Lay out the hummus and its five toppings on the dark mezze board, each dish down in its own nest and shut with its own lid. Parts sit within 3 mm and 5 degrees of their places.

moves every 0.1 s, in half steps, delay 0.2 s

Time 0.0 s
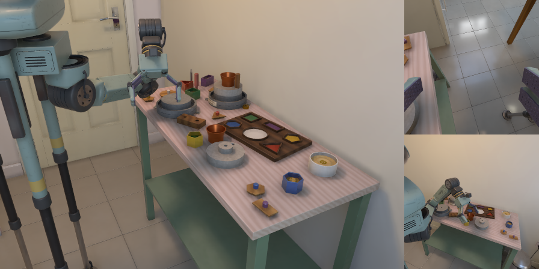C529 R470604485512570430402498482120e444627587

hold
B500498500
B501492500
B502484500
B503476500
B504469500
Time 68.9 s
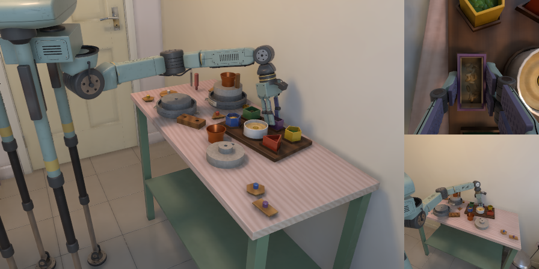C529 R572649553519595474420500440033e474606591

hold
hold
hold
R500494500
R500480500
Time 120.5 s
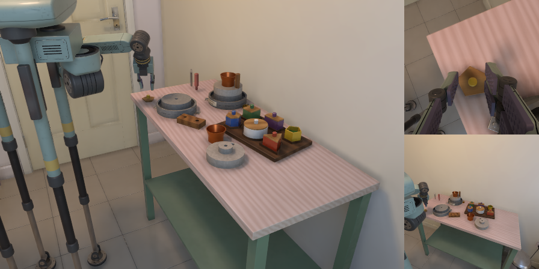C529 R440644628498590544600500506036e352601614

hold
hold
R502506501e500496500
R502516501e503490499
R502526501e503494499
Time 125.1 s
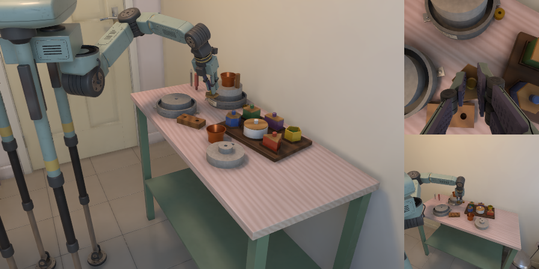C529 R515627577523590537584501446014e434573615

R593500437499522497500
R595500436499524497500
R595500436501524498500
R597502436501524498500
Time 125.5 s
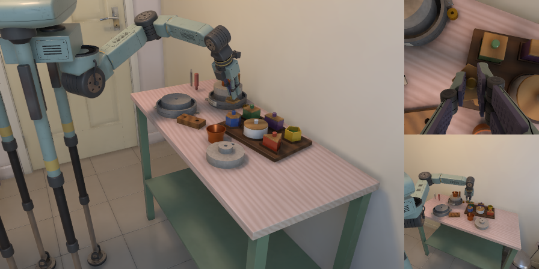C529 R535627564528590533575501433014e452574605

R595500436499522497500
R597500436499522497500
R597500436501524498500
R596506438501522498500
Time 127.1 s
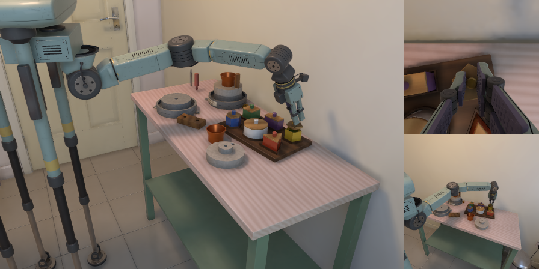C529 R586636529538590520546500411014e486587563

R499516502
R500514500
R500512500
hold
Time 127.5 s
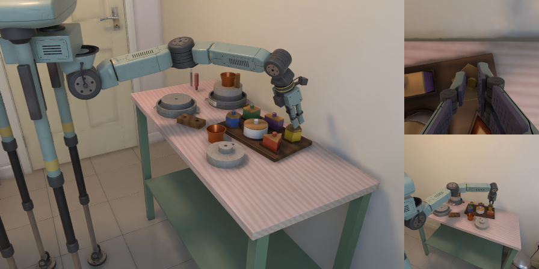C529 R586639529538590520546500411014e486589564

R498502499500500500500
hold
hold
hold
R500502500500500500513
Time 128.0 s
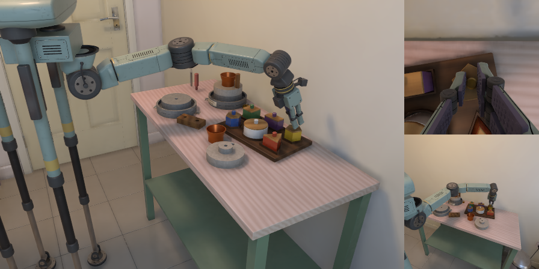C529 R586640529539590520546500411014e486589564

hold
hold
hold
hold
hold
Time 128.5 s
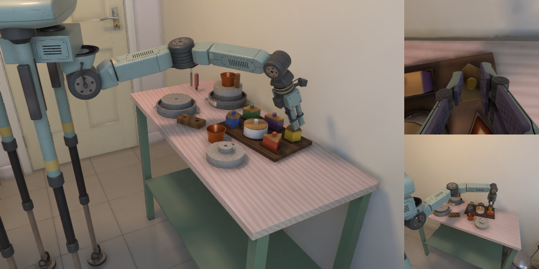C529 R586640529539590520546500411026e486589564

R500492500
R500478500
R500452500
R500422500
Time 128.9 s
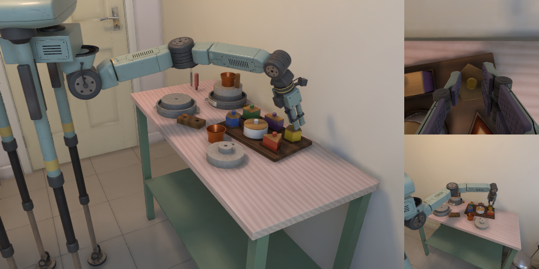C529 R586639529539590520546500411028e486589564

R496400500
R487392501
R467404502
R439434502
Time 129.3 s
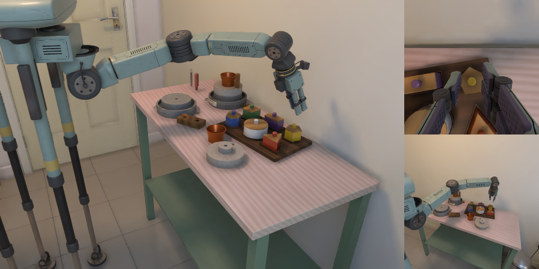C529 R586625529539590520546500411028e485582562

R432464504
R445486505
R467500502
hold
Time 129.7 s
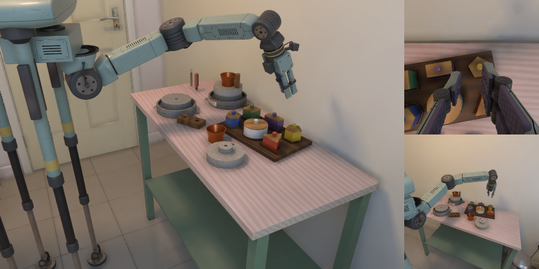C529 R574609529539590520546500411028e479573568

hold
hold
hold
R500500500
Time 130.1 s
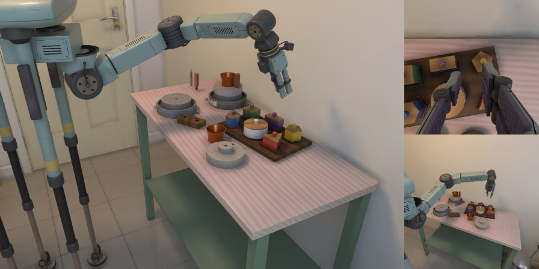C529 R571610530539590520546500411028e477572572

hold
hold
hold
hold
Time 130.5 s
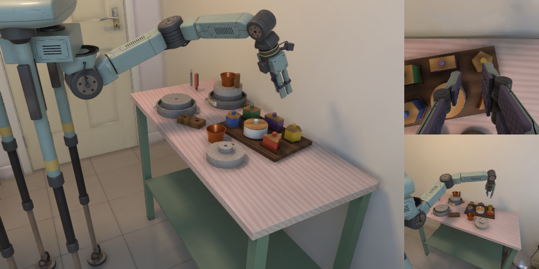C529 R571610530539590520546500411028e477572572

hold
hold
hold
hold
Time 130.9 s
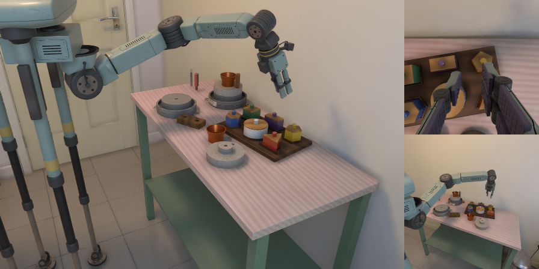C529 R571610530539590520546500411028e477572572

done
